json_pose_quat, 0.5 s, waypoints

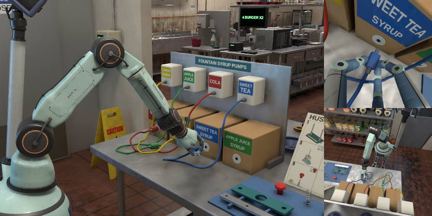R 618 -4 63, 67 19 -71, 27 -96 0, 13, tips 0 -33 146, 5 2 146, -5 2 146. Camera -120 -1171 655, 42 86 -28, 90 -44 -1
{"arm": {"position": [0.618, -0.004, 0.063], "rotation": [0.052, -0.917, -0.126, -0.374], "gripper": 0.013, "thumb": [0.000, -0.033, 0.146], "index": [0.005, 0.002, 0.146], "middle": [-0.005, 0.002, 0.146]}}

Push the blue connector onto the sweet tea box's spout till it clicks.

{"arm": {"position": [0.629, 0.003, 0.058], "rotation": [0.053, -0.918, -0.118, -0.376], "gripper": 0.034, "thumb": [0.000, -0.003, 0.132], "index": [-0.031, -0.018, 0.110], "middle": [0.030, -0.018, 0.111]}}
